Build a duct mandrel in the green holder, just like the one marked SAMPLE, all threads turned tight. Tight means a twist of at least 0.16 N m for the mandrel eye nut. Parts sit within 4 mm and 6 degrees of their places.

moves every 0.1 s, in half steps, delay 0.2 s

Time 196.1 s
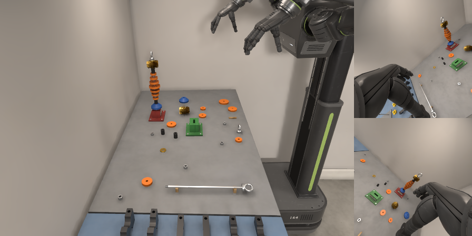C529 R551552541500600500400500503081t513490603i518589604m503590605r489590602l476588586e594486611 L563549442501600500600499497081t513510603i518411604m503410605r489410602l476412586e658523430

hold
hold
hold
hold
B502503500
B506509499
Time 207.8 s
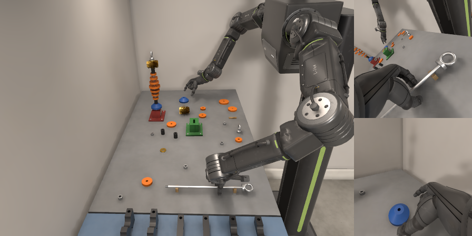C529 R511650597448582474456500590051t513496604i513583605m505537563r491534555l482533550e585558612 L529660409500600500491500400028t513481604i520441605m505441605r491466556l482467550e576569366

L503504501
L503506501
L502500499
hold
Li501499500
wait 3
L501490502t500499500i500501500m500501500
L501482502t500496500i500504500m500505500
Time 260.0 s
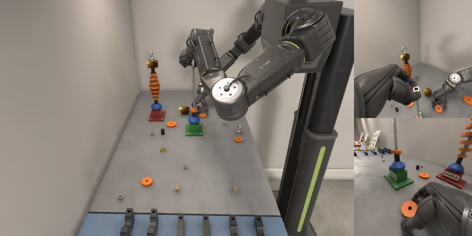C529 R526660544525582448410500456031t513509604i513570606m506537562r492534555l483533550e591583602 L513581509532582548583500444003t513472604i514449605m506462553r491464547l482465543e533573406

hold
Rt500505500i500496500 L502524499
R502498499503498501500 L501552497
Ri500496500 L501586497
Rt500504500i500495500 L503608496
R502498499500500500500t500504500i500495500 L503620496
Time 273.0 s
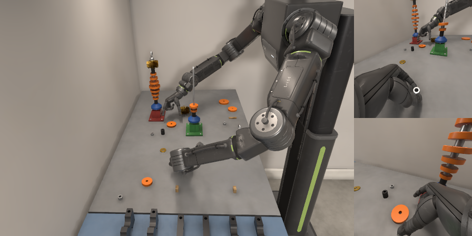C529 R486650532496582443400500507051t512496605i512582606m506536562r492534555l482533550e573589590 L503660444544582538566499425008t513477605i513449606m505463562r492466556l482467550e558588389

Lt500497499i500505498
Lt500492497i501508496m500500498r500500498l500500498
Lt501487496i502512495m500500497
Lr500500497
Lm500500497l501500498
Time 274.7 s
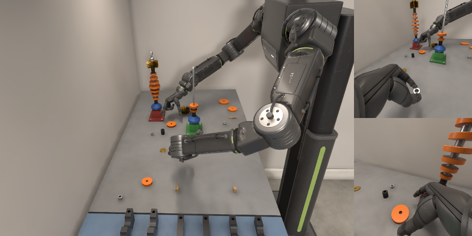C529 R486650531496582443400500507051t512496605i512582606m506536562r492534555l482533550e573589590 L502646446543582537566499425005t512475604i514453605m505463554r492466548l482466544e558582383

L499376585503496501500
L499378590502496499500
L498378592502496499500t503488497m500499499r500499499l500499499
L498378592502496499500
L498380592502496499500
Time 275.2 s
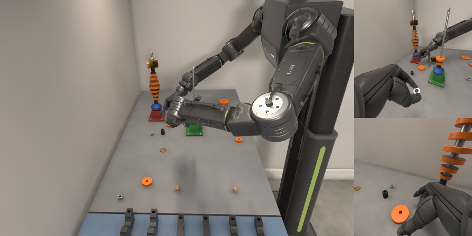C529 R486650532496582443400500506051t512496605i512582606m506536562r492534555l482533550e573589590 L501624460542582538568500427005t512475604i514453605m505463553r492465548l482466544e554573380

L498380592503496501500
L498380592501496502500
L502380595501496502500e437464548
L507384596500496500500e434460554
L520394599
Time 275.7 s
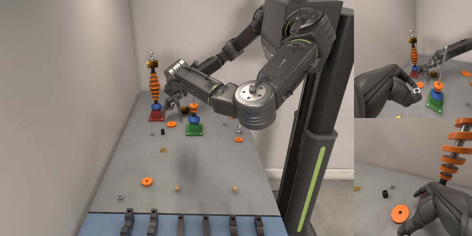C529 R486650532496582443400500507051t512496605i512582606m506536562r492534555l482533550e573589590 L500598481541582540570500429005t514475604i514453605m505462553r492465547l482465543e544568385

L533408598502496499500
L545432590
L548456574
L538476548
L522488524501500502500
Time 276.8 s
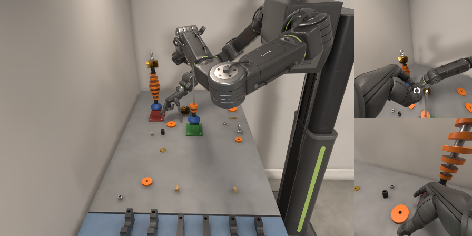C529 R486650532496582443400500507051t512496605i512582606m506536562r492534555l482533550e573589590 L508577505540582541572500430005t514475604i514453605m505462553r492465547l482465543e529560401

R498524471i500496500 L521500522
R499536464498502501500t500504500i500496500 L527504529
R498542467t500503500 L527508529
R501542472t500503500i500497500 L520510519
R501536481500500500500t500500499i500499500 L513510511
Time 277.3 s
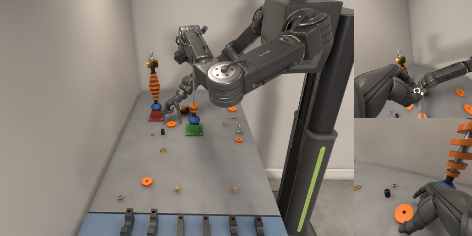C529 R485654528496582442400500507043t512501605i513577606m506536562r492534555l482533550e572592587 L511578508540582541572500430005t514475604i514453605m505462553r492465547l482465543e529561403

R503524489t500501500i500499500 L506510503
R502512495t500506500i500494500m500500499r500500499l500500499 L503510501
Rt500501500i500501500m500500501r500501500l501500500 L502510499
Ri500502500r500500501 L502508499
Rr500500501 L502506499
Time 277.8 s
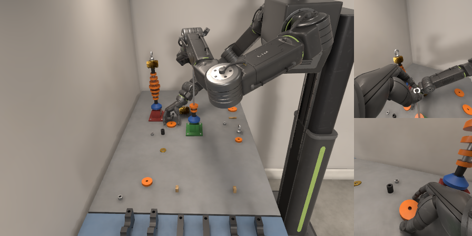C529 R485660525496582442400500507037t512505605i513572606m506536561r492534555l482533550e571595582 L512580510540582541572500430005t514475604i514453605m505462553r492465547l482465543e528562404

hold
hold
hold
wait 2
L504500498t500487496i501511496r499499500
hold
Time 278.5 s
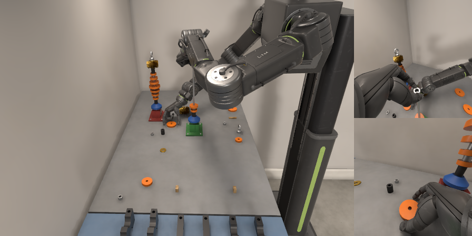C529 R485660525496582442400500507040t512503604i513575606m506536563r492534556l483533550e571595582 L512581510540582541572500430005t514475604i514453605m505462553r492465547l482465543e528563404

hold
Rt500506500i500497500 L504528498
L504560498
R502498499503498501500i500497500 L504596498
Rt500504500i500497500 L502618499e526550497
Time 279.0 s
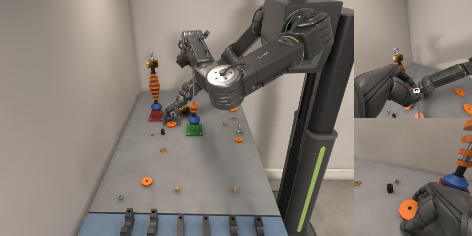C529 R485660525496582442400500507036t512506604i513574606m506536563r492534556l483533550e571595582 L512583510540582541572500430005t513475604i513452606m505462553r491464547l482465543e529563404

Rt500504500i500497500 L502634499e528554501
R502498499500500500500t500504500i500496500 L504640498
Rt500503500i500496500 L504636498
Rt500501500i500499500 L504626498
Rt501505500i501496500m500500499r500500499l500500499 L504602498
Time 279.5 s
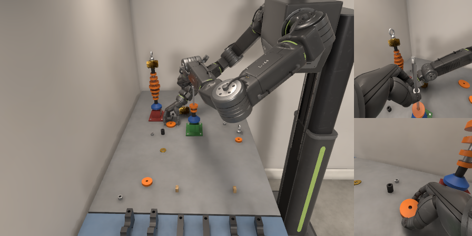C529 R485660525496582443400500506029t512511604i513570606m506536563r492534556l483533550e570595582 L512608510540582541572500430005t513475604i513452606m505462553r491464547l482465543e534573404

Rt501510499i501491499m500500497r500500497l500500498 L504578498
Rt501512499i501489499 L504548498
Rt501513498i501488498m500500497r500500497l500500498 Lt502488497
Ri501488498m500500497l501500498
Rr500500498
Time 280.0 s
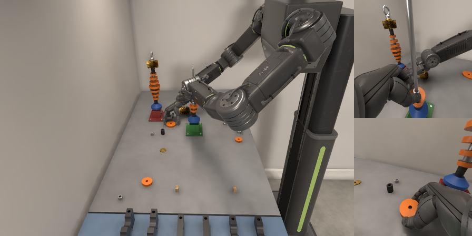C529 R485660525496582443400500506027t513513605i513569605m506536560r492534553l482533548e570595582 L513625510540582541572500430005t513475604i513452606m505462553r491464547l482465543e538582406

Rm500500497r500500498l500500498
hold
Rm500500497r500500498l500500498 Lt501491497i501509497
Lt500497499i500503499
Rm500500498r500501498l500501498 Lt500501500i500499500
Lt500501500i500499500
Lt500502500i500498500
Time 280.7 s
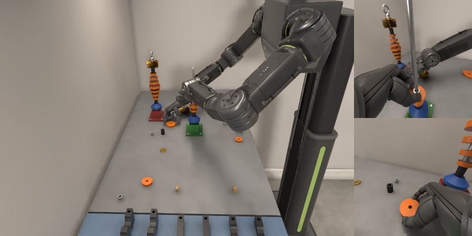C529 R485660525496582443400500506027t513513604i513569605m506536554r492533550l482533545e570595582 L513626510540582541572500430006t513475604i513452606m505462553r491464547l482465543e538582406

Rm500501499r500501499l500501499 Lt500502500i500498500
Lt500505500i499493500m500500501r500501501l500500501
Lt500507500i499490500m500500502
Lm500501506r500502505l501502504
Rr499501499 Lm500503505r500501503l501503504
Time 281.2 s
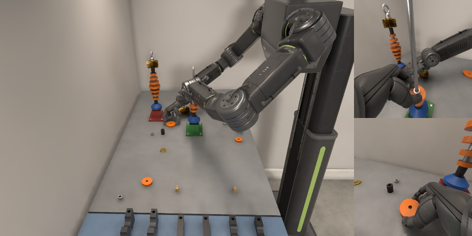C529 R485660525496582443400500506027t513513604i513569605m506537553r492535548l482535543e570595582 L513626510540582541572500430011t513479604i513448606m505462553r491464547l482465543e538582406

Lt499499500m500501505r501502503l501501504
Lt499497500m500499503r500500504l500500503
Lt500497500m500499503
L502498499
L497498495m500500502r500500502l500500501
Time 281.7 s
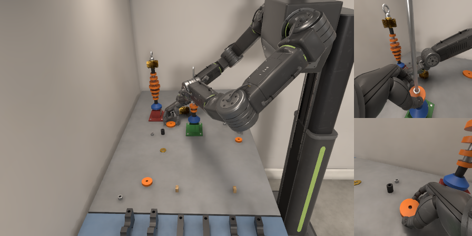C529 R485660525496582443400500506027t513513604i513569605m506537553r491536547l482535543e570595582 L513626510540582541572500430018t512483604i512440606m506464560r492467552l482467548e538582406

L486496483r500500501
L470492466
L452490446500496500500
L443488429500492500500
L447488415500484500500e512472448
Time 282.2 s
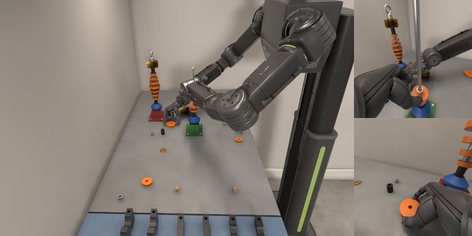C529 R485660525496582443400500506027t513513604i513569605m506537553r491536547l482535543e570595582 L511626508540582541572500430017t513481604i512440606m506463562r491466555l482467550e538581405

R504498498 L459488408500476500500e523472437
L474490414500474500500
L486492428500476500500
L495494453
hold
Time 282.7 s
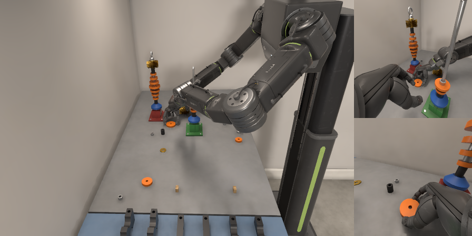C529 R485660525496582443400500506027t513513604i513569605m506537553r491536547l482535543e570595582 L501624492535582546579500439017t513481604i512440606m506463562r491466555l482467550e541576394

hold
hold
hold
R502474499 L482510501500494500500t500505500i500496499
R504448498500498500500 L458522502500486500500t500506500i500494499
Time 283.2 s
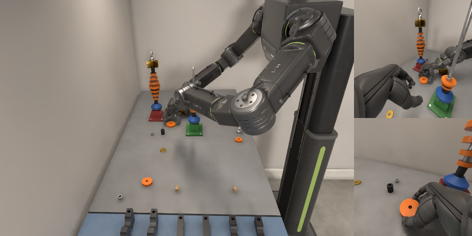C529 R485660525496582443400500506027t513513604i513569605m506537553r491536547l482535543e570595582 L499623487532582548583500444017t513481604i512440606m506463562r491466555l482467550e544575390

R508416493500490500500 L432536505500476500500i500495500
R516392487500482500500 L415546508500468500500t500503500
R525376475500474500500e486442553 L406552511500462500500
R535368467500470500500 L401554511500458500500
R543366465499464498500 L400556509498454501500
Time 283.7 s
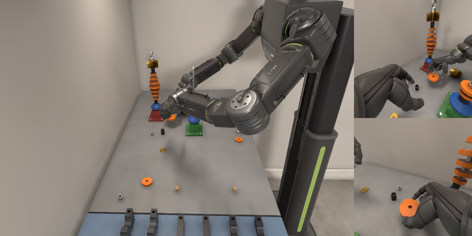C529 R486647523499582443400500501027t513513604i513569605m506537553r491536547l482535543e571591586 L488629488526582552589500455026t513487604i512434605m506463562r491466555l482467550e542577395

R546364468499462498500 L401558511499454503500
R545362478499460498500 L409564518499456503500
R541360487497458499500 L422568524499462503500
R535358501497458499500 L448566531499472503500
R529356516499458498500 L473558531498482501500
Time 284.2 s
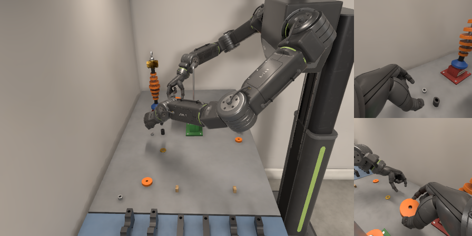C529 R494620518512583445402500478027t513513604i513568605m506537553r491536547l482535543e568579596 L468641490511582557598499483026t513487604i512434606m506463562r491466555l482467550e539585409

R522358531499460498500 L489538522
R518358541499460498500 L497520511
R520366537497464499500
R527376524497468499500
R538404498497476499500 L503500501501498502500
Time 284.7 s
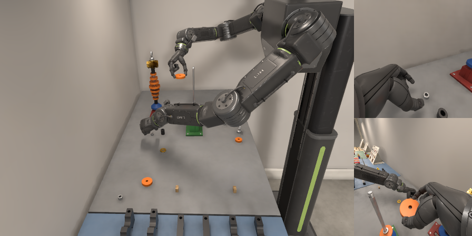C529 R499595522526582449411500455027t513513604i513568605m506537553r491536547l482535543e566566602 L463650495505582557600499492026t513487604i512434606m506463562r491466555l482467550e538589422

R541436475499484498500 L503498501
R533466473500490500500
R519484480
hold
hold
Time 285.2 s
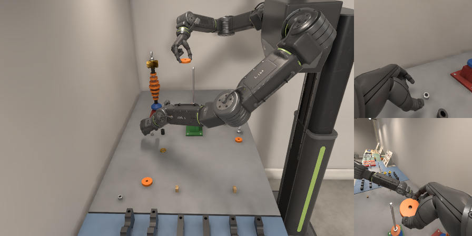C529 R506578522533582454419500442027t513513604i513568605m506537553r491536547l482535543e565560604 L462650495504582557600500494026t513487604i512434606m506463562r491466555l482467550e539590423

hold
R504498498
hold
R510498485 L503506505t500494500i500506500
R525498463e491496496 L504518520
R536500446 L506532531i500505500
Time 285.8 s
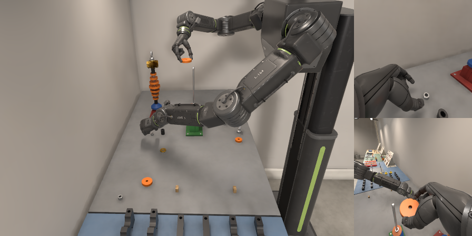C529 R506577522534582454419500441027t513513604i513568605m506537553r491536547l482535543e565560604 L462650495504582557600500494026t513487604i512434606m506463562r491466555l482467550e539590423

R544504439 L507540533t500496499i500504499
R537508448 L506542528t500492499i501509498m500500498r500500498l501500499
R525510466 L506538519t500501500i500502500m499500500r501500500l501500500
R514510483 L504528511t500498500i500504500m499500500r500500499
R505510493 L503516505498500501500t500503501i500496501m500500501r500500501l500500501
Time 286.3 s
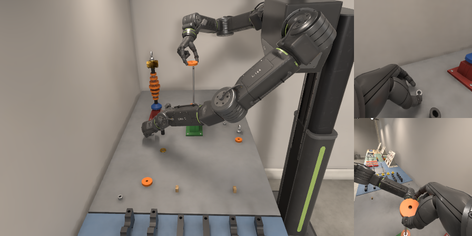C529 R512578513534582454419500441027t513513604i513568605m506537553r491536547l482535543e563561603 L463656501504582558600500493013t513479604i513443605m506463562r491466555l482467550e538591431

R504510495 L503506501
R503510496
R504508498
hold
hold
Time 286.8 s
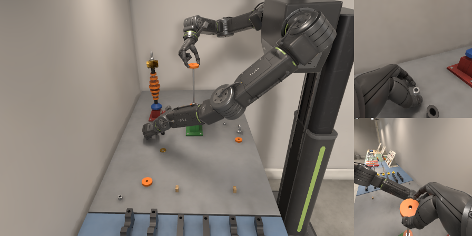C529 R513580511534582454419500441027t513513604i513568605m506537553r491536547l482535543e563562602 L463660502504582557600500493015t513480605i513442605m505463562r492466555l482467550e538590436

hold
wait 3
R503498496 L505496497
hold
hold
R503500496
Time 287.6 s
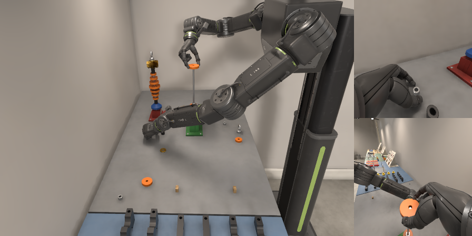C529 R513581511534582454419500441027t513513604i513568605m506537553r491536547l482535543e563562602 L463660502504582557600500493016t513481605i513441605m505463562r492466555l482467550e538591436

hold
hold
R504526498 Lt500493500i500505500
R504554498
R504588498 Lt500493500i500505500
R504612498 L504496500t500494500i500505500
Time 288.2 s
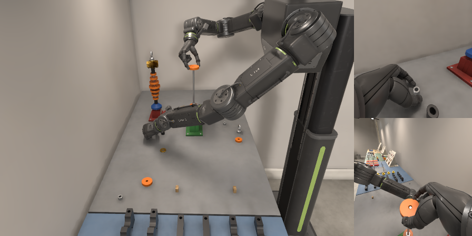C529 R513583511534582454419500441027t513513604i513568605m506537553r491536547l482535543e563562602 L463660502504582557600500493012t513478605i513444606m505463562r492466555l482467550e538591436

R504626498 Lt500495500i500505500
R504632498 Lt500498500i500503500
R504628498 Lt501495498i501506498l500500499
R504618498 Lt501490496i502510496m500500498r500500498l500500498
R504596498 Lt501487495i502512495m500500497
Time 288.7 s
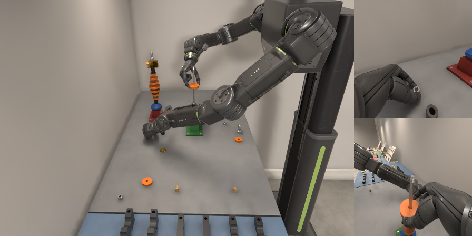C529 R513606511534582453419500441027t513513604i513568605m506537553r491536547l482535543e567571601 L463660502504582557600500493004t513472605i513448606m505463562r492466555l482467550e538591435

R502572499 Lr500500497l501500498
R502542499 Lm500500497l501500498
Lr500500498
Lm500500497r500500498l500500498
hold
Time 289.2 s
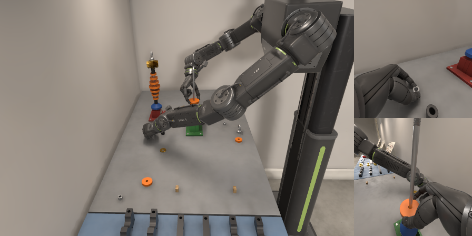C529 R513622511534582453419500441027t513513604i513568605m506537553r491536547l482535543e569578598 L463660502504582557600500493003t512471604i513449605m505463558r492466552l483467547e539591435

Lm500500497r500500498l500500498
hold
Rt500510499i500491500 L504494498502500499500t502488496m500500498r500500498l500499498
Rt500503500i500497500 L504474498
Rt500499500i500501500 L505450497500502500500m500499498r500499498e494492460
R502500499t500499500 L510418497500508500500
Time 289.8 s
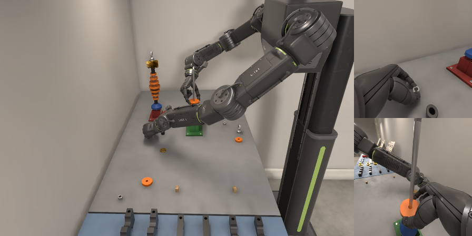C529 R513623511534582454419500441028t513513604i513569605m506537553r491536547l482535543e569578598 L463660502504582557600500493003t512471604i513449605m506463554r492466549l482466544e538591435

R497498504t500498500i500501500 L518396495500514500500
R485496522t500498500i500502500 L530380493500522500500
R470492546500502500500t500493500i500506500m500500501r500499501l500500501 L545372491502526499500
R460492577500508500500t500488500i500510500m500499505l501498502e508476519 L558372489502532499500r499499499l500499499
R457490601498516501500t500487500i500510500m500500505r500499505l500499503e520470528 L564372488502534499500
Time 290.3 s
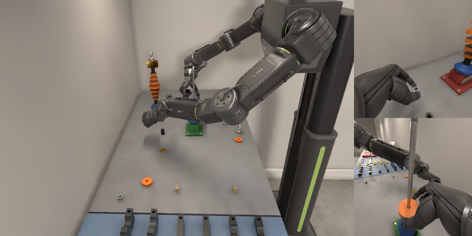C529 R512623513534582454419500441032t513510605i513572605m506537553r491536547l482535543e569578598 L466642502508582557599500486003t512471604i513449605m506462552r492466548l482466543e537588424

R463494616496528500500m500500505r500499504l501498504 L568374488502536499500
R473496622496538500500m500500505l500499505 L569374489502538499500
R486500620495544498500r500499503 L571376488500538500500e486436441
R495502612495548498500 L570374487499538498500
R505506605495548498500m500500501 L570374487501538497500
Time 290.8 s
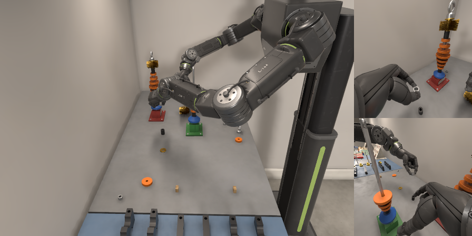C529 R504622531528581448412499452051t513496605i513583605m506537559r491534552l482532547e575572604 L477620500519582554594500467003t512471604i513449605m506462552r491465547l482465542e535579407

R512508601496548500500r500500502 L570374487501538497500
R519510597496548500500l501500501 L572376490501536497500
R525512596496550500500 L575380495501534497500
R534514595495550498500 L579392511502532499500
R541516592495548498500 L581408524500528500500
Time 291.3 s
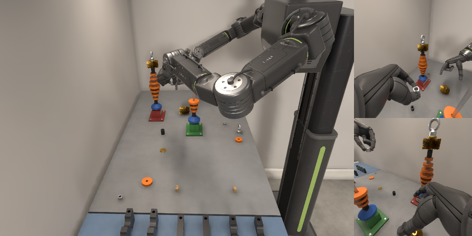C529 R504623554507578438401499486051t513496605i513583605m506537562r491533555l482532550e587564611 L492593497533582547582500443003t512471604i513449605m506462552r491465547l482465542e534567398

R543516579496542500500 L570434532500520500500
R544516567496536500500 L553460530
R542516557496530500500 L539478526501508497500
R541516550497526499500 L530486522
R546516546499520498500 L521492514
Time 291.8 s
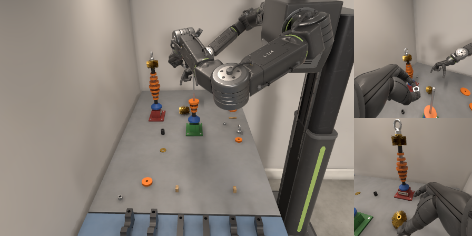C529 R510626570490576435401499515051t513496605i513583605m506537562r491533555l482532550e598554615 L504579502539582542574500432003t512471604i513449605m506462552r491465547l482465542e531561398

R549516544499516498500
R553516542500514500500
R554516544500512500500
R573520549500510500500
R594528556e615550460
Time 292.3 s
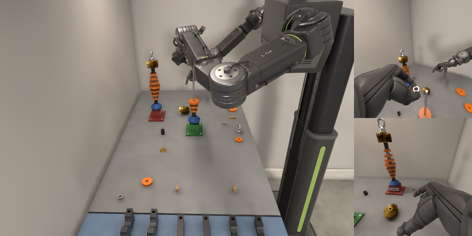C529 R519630580480574436404500529051t513496605i513583605m506537562r491533555l482532550e608554615 L508577505540581542572500431003t512471604i513449605m506462552r491465547l482465542e530561400

R616534557e631558444
R626540552e633562430 Le498492501
R634544541e621562418
R634546529e610558410 Lt503488496r500499500
R629552514e596558404
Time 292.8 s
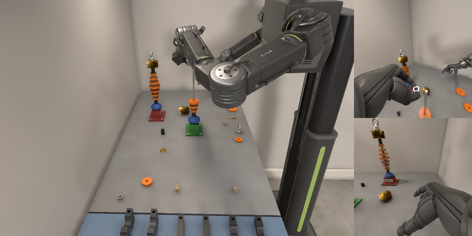C529 R539636591478574437405500533051t513496605i513583605m506537562r491533555l482532550e630563607 L508577505541581542572500431003t512471604i513449605m506462552r491465547l482465542e530561400

R618558499e575550411
R593560483
R564558472
R537542475
hold
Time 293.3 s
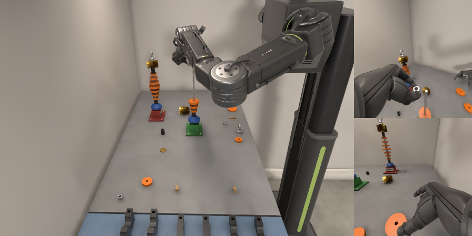C529 R562647593478574437406500533051t513496605i513583605m506537562r491533555l482532550e649573589 L508577505540581542572500431003t514471604i513449605m506462552r491464547l482465542e530560400

hold
R503502496
hold
hold
hold
Lt501488496
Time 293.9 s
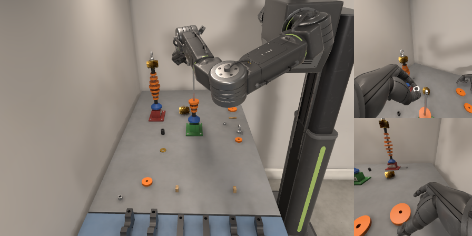C529 R565651590478574437405500533051t513496605i513583605m506537562r491533555l482532550e650577585 L508577505540581542572500431003t514471604i513449605m506462552r491464547l482465542e530560400

hold
R500498500 L501500497
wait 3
R496510484t500501500i500498500 L513498507
R490522469t500506501i500493501r500500499l500501499 L523500517
R486534462t500502500i500498500r500501500l500501500 L531502524
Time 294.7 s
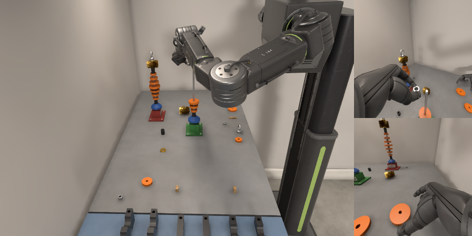C529 R565651591478574437405500533051t513496605i513583605m506537562r491533555l482532550e650577585 L508577505541581542572500431003t513471604i513449605m506462552r491464547l482465542e530560400

R486538462t500502500i500497500 L531508524
R489538472t500499500i500502500r500500501 L523510517
R495534478500498500500 L514512508
R498522488 L508510502t500489496i502512496
L504510498
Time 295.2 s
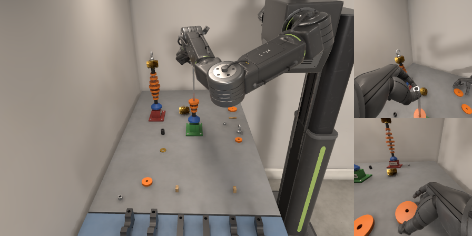C529 R562657585478574437405500533046t513499605i513578605m506537562r491534555l482533550e648581583 L512578508540581542572499431003t513471604i513449605m506462552r491464547l482465542e529561403

L504510498
L501508497
L502506499
hold
hold
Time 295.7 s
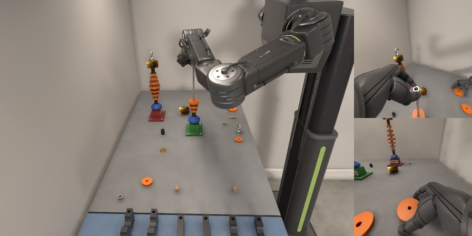C529 R562660583479574436405500532048t513498605i513580606m506537562r492534556l482533550e647584582 L513580509540581542572500431003t512471604i514449605m506462552r491464547l482465542e529562403

hold
hold
Rt500503500i500496500 L503524496
R502498499500502500500 L501552497t502489497
Rt500502499 L501584497
Rt500502499i500497499 L501606497
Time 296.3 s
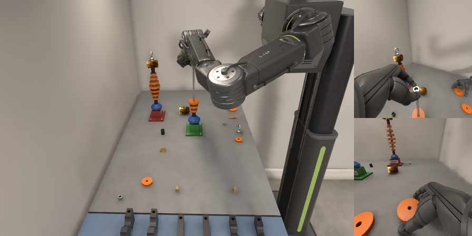C529 R562660583479574436405500532046t513499605i513579606m506537562r492534556l482533550e647584582 L513582509541581542572500431003t512471604i514449605m506462552r491464547l482465542e529563403

Rt500503500i500497500 L503620496
R503500496t500504500i500496500 L504626498
Rt500505500i500494500 L504620498e523546505
L503610496
Rt500499500i500499500 L503588496
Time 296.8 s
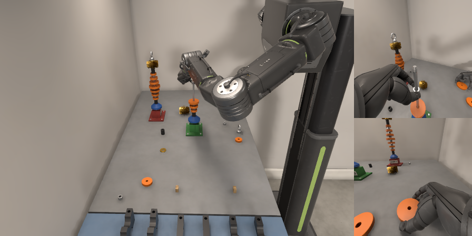C529 R562660583478574437405500533039t513504605i513573605m506537562r492534556l482533550e647584582 L513602509541581542572499431003t513471604i514449605m506462552r491464547l482465542e534573403

R502498499t500504500i500495500r500500499l500500499 L503566496t502488496
Rt500510500i500491500m500500498r500500497l500500498 L504540498
Rt500513500i500488500m500500497
Rl501500498
Rt501513500i501487499m500500497r500500498l501501498
